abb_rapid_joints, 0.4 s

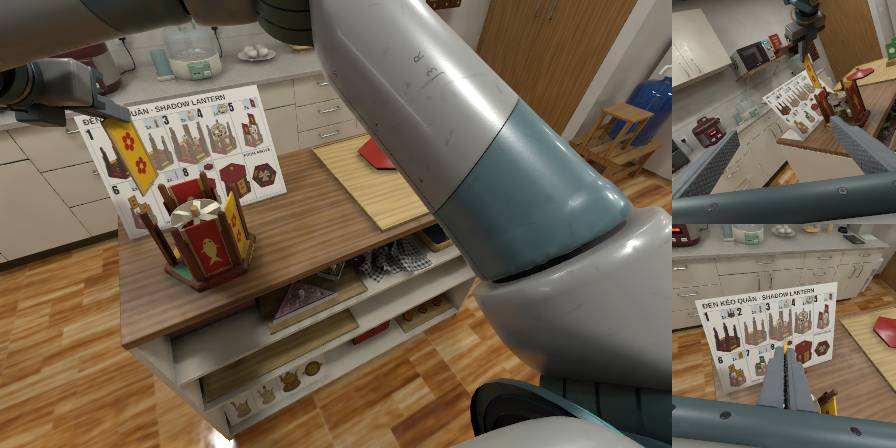R joints 117 -5 -104 80 -110 95 107, 731 60 349, 70 -36 -62, -45 -89 1, 3. L joints -3 40 54 119 -69 78 -52, 465 477 291, 75 -66 -7, -64 -70 -31, 128. Torso joints 722. Base. Head -28 45. Camera 127 -33 580, 63 -33 -70, -46 -89 0
T_ROB_R: MoveAbsJ [117.1,-4.6,-104.5,80.1,-109.7,95.5,107.1], vmax, fine, tool0;
T_ROB_R: g_MoveTo 2.8;
T_ROB_L: MoveAbsJ [-3.3,40.5,54.3,118.8,-69.1,77.7,-52.1], vmax, fine, tool0;
T_ROB_L: g_MoveTo 128.0;
Set_torso [722.2];
Set_base [0.0,0.0,0.0];
Set_head [-27.5,44.6];

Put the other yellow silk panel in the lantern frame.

T_ROB_R: MoveAbsJ [115.7,-6.4,-105.1,78.8,-110.7,95.3,108.8], vmax, fine, tool0;
T_ROB_R: g_MoveTo 0.0;
Set_base [0.0,0.1,0.0];
